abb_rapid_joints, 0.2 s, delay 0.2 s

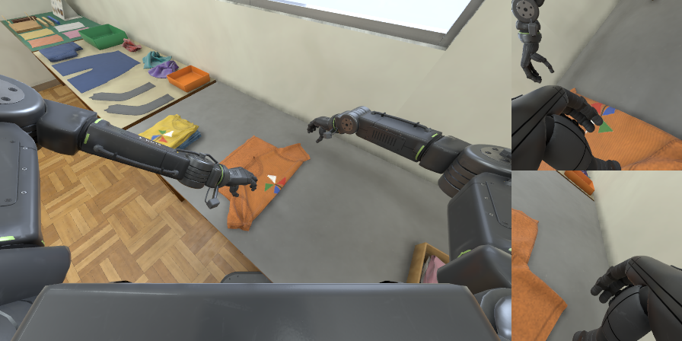R joints 76 47 -93 75 79 -30 8, 660 -246 903, 13 6 -99, 90 41 14, 43, tips 12 12 105, 18 67 105, 3 67 105, -11 68 102, -24 70 92. L joints 105 36 -136 126 28 -21 66, 397 36 903, 3 -8 -100, -42 90 -9, 43, tips 13 -12 105, 18 -67 106, 4 -67 106, -11 -67 102, -23 -69 92. Torso joints 742. Base. Head 0 54. Camera 125 -2 1402, 58 0 -81, 0 -100 0
T_ROB_R: MoveAbsJ [76.2,47.0,-93.2,74.5,78.7,-29.7,7.7], vmax, fine, tool0;
T_ROB_R: g_MoveTo 43.1;
T_ROB_R: Set_thumb [12.3,11.5,104.6];
T_ROB_R: Set_index [17.7,67.2,105.3];
T_ROB_R: Set_middle [2.8,67.2,105.5];
T_ROB_R: Set_ring [-10.9,67.7,102.4];
T_ROB_R: Set_little [-23.6,69.8,92.0];
T_ROB_L: MoveAbsJ [105.2,35.9,-135.8,125.8,27.9,-20.5,66.1], vmax, fine, tool0;
T_ROB_L: g_MoveTo 42.9;
T_ROB_L: Set_thumb [12.5,-11.6,104.6];
T_ROB_L: Set_index [17.5,-67.0,105.7];
T_ROB_L: Set_middle [3.5,-67.3,105.6];
T_ROB_L: Set_ring [-10.7,-67.5,102.1];
T_ROB_L: Set_little [-23.3,-69.3,91.8];
Set_torso [741.8];
Set_base [0.0,0.0,0.0];
Set_head [0.0,54.5];

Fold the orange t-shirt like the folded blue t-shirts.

T_ROB_R: MoveAbsJ [76.1,47.2,-93.2,74.7,78.7,-29.7,7.7], vmax, fine, tool0;
T_ROB_R: g_MoveTo 42.9;
T_ROB_R: Set_thumb [12.5,12.2,104.6];
T_ROB_R: Set_index [17.7,67.1,105.3];
T_ROB_R: Set_middle [2.9,67.3,105.5];
T_ROB_R: Set_ring [-10.8,67.6,102.4];
T_ROB_R: Set_little [-23.5,69.4,92.0];
T_ROB_L: MoveAbsJ [105.2,35.8,-135.7,125.9,27.9,-20.8,66.2], vmax, fine, tool0;
T_ROB_L: g_MoveTo 43.1;
T_ROB_L: Set_thumb [12.7,-11.9,104.6];
T_ROB_L: Set_index [17.5,-66.6,105.7];
T_ROB_L: Set_middle [3.5,-66.9,105.6];
T_ROB_L: Set_ring [-10.7,-66.9,102.1];
T_ROB_L: Set_little [-23.3,-68.8,91.7];
Set_base [31.9,44.8,-11.8];
